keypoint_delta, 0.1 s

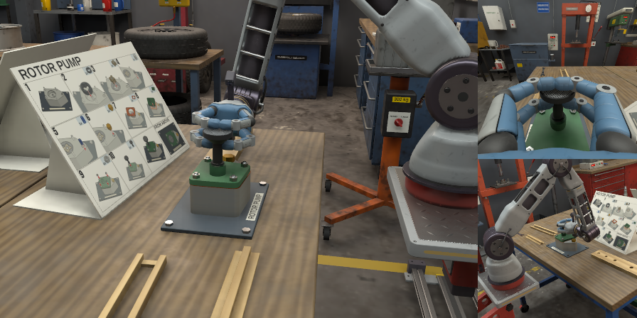R -37 256 813, -19 3 -98, -98 -2 19, 0, tips 18 -8 127, 18 4 126, -18 14 130, -18 -14 130. Base. Camera 405, 0 34 94, 100 -1 0

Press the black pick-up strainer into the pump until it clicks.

R500503499t500502500i500496498m500485492r500515492 B500500500
